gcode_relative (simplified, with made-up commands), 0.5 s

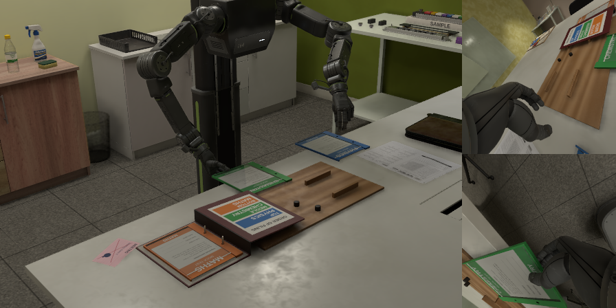R 383 -390 -1, 97 24 0, 0 0 -100, 14, tips 13 27 105, 18 54 105, 3 53 106, -11 54 102, -23 55 92. L 623 -68 149, 7 -5 -100, -82 56 -9, 34, tips 12 -16 104, 20 -63 106, 5 -63 105, -8 -34 56, -18 -33 50. Base. Camera 1806 -1642 920, -68 61 -41, 68 73 -3

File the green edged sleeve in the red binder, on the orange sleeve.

T1 G91 G1 X0.0 Y0.0 Z0.0 A0.0 B0.0 C0.0 S1.8
T1 M100 (thumb) 0.0 1.2 -0.6
T1 M100 (index) 0.0 -7.3 0.2
T1 M100 (middle) 0.0 -6.2 -0.5
T1 M100 (ring) 0.0 -7.9 0.1
T1 M100 (little) 0.2 -8.8 0.1
T2 G91 G1 X0.0 Y0.0 Z0.0 A0.0 B0.0 C0.0 S34.6
